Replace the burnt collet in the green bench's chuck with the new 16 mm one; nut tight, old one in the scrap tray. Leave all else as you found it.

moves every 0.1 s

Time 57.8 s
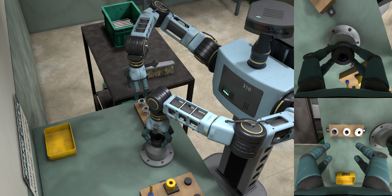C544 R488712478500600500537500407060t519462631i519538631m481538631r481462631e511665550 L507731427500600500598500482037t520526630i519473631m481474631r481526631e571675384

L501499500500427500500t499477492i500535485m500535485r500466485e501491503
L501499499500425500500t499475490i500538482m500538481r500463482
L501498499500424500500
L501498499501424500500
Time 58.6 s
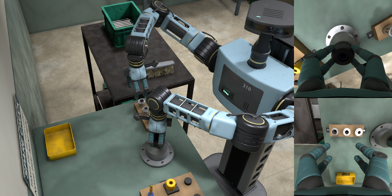C544 R488712478500600500537500407060t519462631i519538631m481538631r481462631e511665550 L508731428500600500511500599037t519526630i519473631m481474631r481526631e572670386

L501498499500424500500
L501498499500424500500
L501498499500425500500
L501498499500425501500e502487507
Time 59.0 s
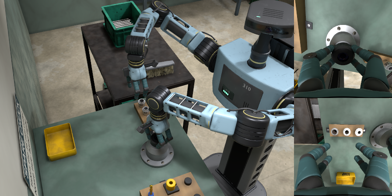C544 R488712478500600500537500407060t519462631i519538631m481538631r481462631e511665550 L507731428500600500442500581037t519526630i519473631m481474631r481526631e572667387

L501498499500424501500
L501498499500424500500
L501497498500424500500
L501497498500424500500
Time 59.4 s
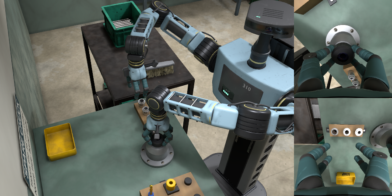C544 R488712478500600500537500407060t519462631i519538631m481538631r481462631e511665550 L507731428500600500400500501037t519526630i519473631m481474631r481526631e573663389

L502497498500425500500
L502497499500424500500e503485511
L502497499500425501500
L502497499500424500500
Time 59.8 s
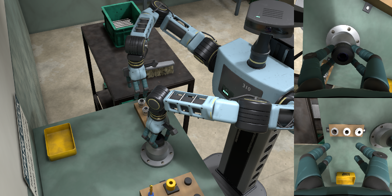C544 R488712478500600500537500407060t519462631i519538631m481538631r481462631e511665550 L507730428500600500432500427037t519526630i519473631m481474631r481526631e574658392

L502497499500424500500
L502497499500424500500
L502497499500425500500
L502497499500425500500
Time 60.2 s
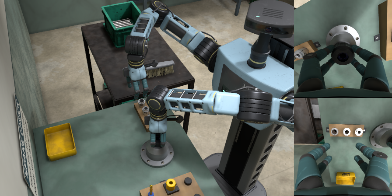C544 R488712478500600500537500407060t519462631i519538631m481538631r481462631e511665550 L507730427500600500509500400037t519526630i519473631m481474631r481526631e575654396

L502497499500425500500e503487520
L502497499500430500500
L502497500500440500500
L502497500500456500500e502491519
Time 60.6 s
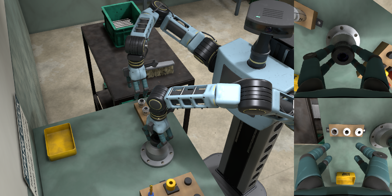C544 R488712478500600500537500407060t519462631i519538631m481538631r481462631e511665550 L507730427500600500576500435037t519526630i519473631m481474631r481526631e576650402

L502498499500474500500
hold
hold
Lt499481494i501531488m501530488r501470488
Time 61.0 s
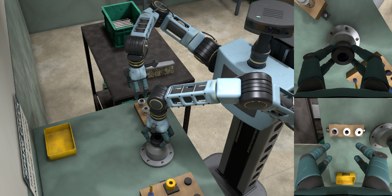C544 R488712478500600500537500407060t519462631i519538631m481538631r481462631e511665550 L507730427500600500589500454037t519526630i519473631m481474631r481526631e577649406

Lt499483495i501527490m501527490r501473490
Rt500506500i500494500m500494500r500506500 L502498500i501528490m501527490r501473490
Rt500512500i500488500m500488500r500512500 L502495500i501528490m501527490r501473490
Rt500512500i500488500m500488500r500512500 L501490500500501501500i501528490m501528489r501473490
Rt500511500i500488500m500488500r500512500 L501483500500502501500i501528490m501528489r501473490
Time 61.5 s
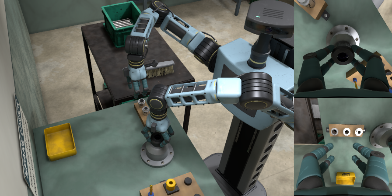C544 R488712478500600500537500407042t519472631i519529631m481529631r481471631e511665550 L507729427500600500589500454037t519526630i519473631m481474631r481526631e577648406

R502499500500499500500t500503500i500495499m500495499r500505499 L502477500i501528490m501528489r501473490
R503499498500495500500t500503500i500496500m500496500r500504500 L505476497500502500500i501528490m501528489r501473490
R504499494500491500500t500503500i500495499m500495499r500505499 L510479493500502500500t499480493i501532487m501531487r501469487
R509501483500487500500t500507498i500489497m500489497r500511497 L521485484500503500500t499477492i501535485m501535484r501466485
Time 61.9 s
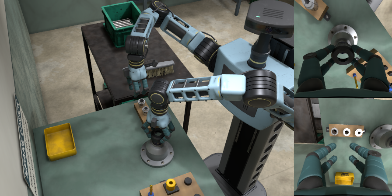C544 R488712477500600500541500409030t519477631i519523631m481523631r481477631e511665550 L508722427499600500588501452037t519526630i519473631m481474631r481526631e579645405

R514503469500485500500t500501500i500497500m500497500r500503500 L533492475t499475491i501538482m501538481r501463482
R520506453500483500500i500502501m500502501r500498501 L545496465500503500500i501538482m501538481r501463482
R525509441500482500500 L552498460i501538482m501538481r501463482
R528511434499481500500i500503501m500503501e490481442 L556499457500503499500i501538482m501538481r501463482
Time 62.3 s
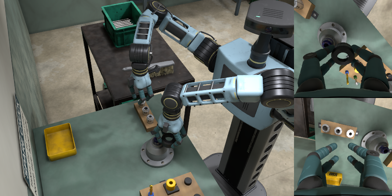C544 R493713465500600501556501417026t519479631i519520631m481520631r481480631e508660539 L519720417499600500586501449037t519526630i519473631m481474631r481526631e590639397

R529513432499481500500 L557500456500503499500i501538482m501538481r501463482
R529513432499482500500 L558500457i501538482m501538481r501463482
R528513434499482500500 L557500458500502499500i501538482m501538481r501463482
R526512439498482500500 L552499461500502499500i501538482m501538481r501463482e548499469
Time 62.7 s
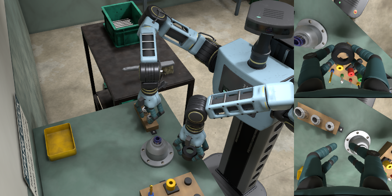C544 R501718443500600501572501430027t519478631i519521631m481521631r481479631e506656519 L537721403499600500585501447037t519526630i519473631m481474631r481526631e606634387

R523511448498483500500 L545500467500502499500i502538482m502538481r502463482e542507466
R518511461498486500500 L531500477i502538482m502538481r502463482e530511470
R512512474499490500500 L519500486i502538482m502538481r502463482e517511478
R506517486499494500500 Li502538482m502538481r502463482e507508488
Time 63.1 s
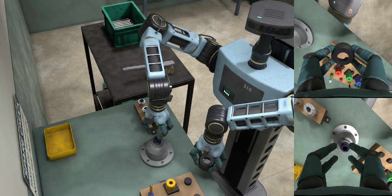C544 R507721429500600501582500443027t519478631i519521631m481521631r481479631e506657505 L548721394499600501584501445037t519526630i519473631m481474631r481526631e618636377

R503521495t500504500i500495500m500495500r500505500 Li502538482m502538481r502463482
R501523499 Li502538482m502538481r502463482
R501521501t500504500i500495500m500495500r500505500 Li502538482m502538481r502463482
R501516501t500504500i500495500m500495500r500505500 Li502538482m502538481r502463482
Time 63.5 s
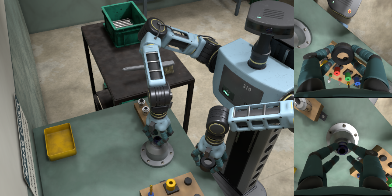C544 R508728427501600500584500445019t519482631i519517631m481517631r481483631e505659502 L549721393500600500584500445037t519526630i519473631m481474631r481526631e618637375

R501510501t500504500i500495500m500495500r500505500 Li502538482m502538481r502463482
Rt500502500i500495500m500495500r500505500 Li502538482m502538481r502463482
Rt500498500i500495500m500495500r500505500 Li502538482m502538481r502463482
R501502501i500500499m500495500r500505500 Li502538482m502538481r502463482
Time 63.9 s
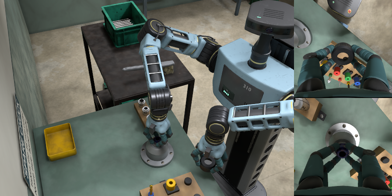C544 R508731427500600500584500445013t519484631i519513631m481512631r481487631e504660502 L549721393500600500584500446037t519526630i519473631m481474631r481526631e618637376

Rm500495500r500505500 Li502538482m502538481r502463482
Rm500499500r500506500 Li502538482m502538481r502463482
Li502538482m502538481r502463482
Rt500503499i500496499m500495498r500506498 Li502538482m502538481r502463482
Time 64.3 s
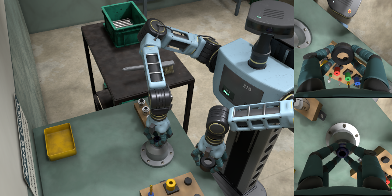C544 R507730427500600500584500445016t519482631i519514631m481510632r481488632e504660502 L549721393500600500584500446037t519526630i519473631m481474631r481526631e618637376

Rt500507498i500489497m500488495r500511495 Li502538482m502538481r502463482
Rt500510497i500484494m500483492r500517492 Li502538482m502538481r502463482
R501499500t500509497i500485494 Li502538482m502538481r502463482
R501494501t500509497i500485494m500488494r500513494 Li502538482m502538481r502463482
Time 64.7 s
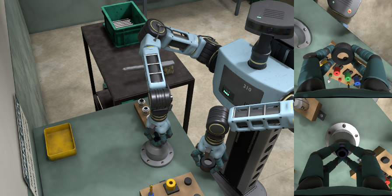C544 R508731427500600500584500445010t519485630i519511630m481505630r481492630e504660502 L549721393500600500584500446037t519526630i519473631m481474631r481526631e618637376

R500484501 Li502538482m502538481r502463482
R501472501t500505498i500490496m500493497r500508497 Li502538482m502538481r502463482
R500462501 Li502538482m502538481r502463482
R498457501t499506498i500489495r500509496 Li502538482m502538481r502463482
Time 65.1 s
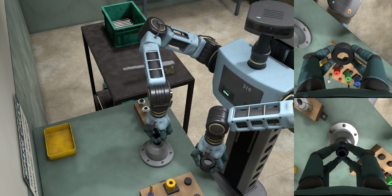C544 R507724427500600500584500445010t519485630i519511630m481505630r481492630e505658503 L549721393500600500584500446037t519526630i519473631m481474631r481526631e618637376

R491460503t499507497i500487494m500491496r500511495 Li502538482m502538481r502463482
R479468504500500501500t499508497i500486493m500489495r500512494 Li502538482m502538481r502463482
R465480506499502503500t500509496i500485493m500488494r500513494 Li502538482m502538481r502463482
R452489508498505505500t500509497e498500508 Li502538482m502538481r502463482
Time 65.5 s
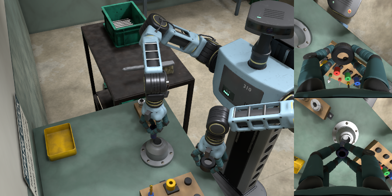C544 R502713428500600500584500445009t519486630i519511630m481505630r481492630e506656505 L549721393500600500584500446037t519526630i519473631m481474631r481526631e618637376

R442495509496508507500e497502509 Li502538482m502538481r502463482
R437498511495509509500 Li502538482m502538481r502463482
R435499511494510510500 Li502538482m502538481r502463482
R434499511494511510500 Li502538482m502538481r502463482
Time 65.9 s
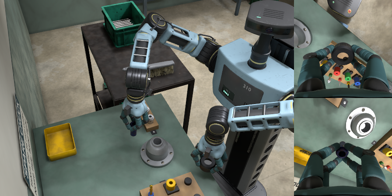C544 R483712431492600495578504438009t519486630i519511630m481505630r481492630e505657508 L549721393500600500584500446037t519526630i519473631m481474631r481526631e618637376

R434499511494511510500 Li502538482m502538481r502463482
R434500511493511510500 Li502538482m502538481r502463482
R433502511493511510500 Li502538482m502538481r502463482
R433504511493511510500 Li502538482m502538481r502463482
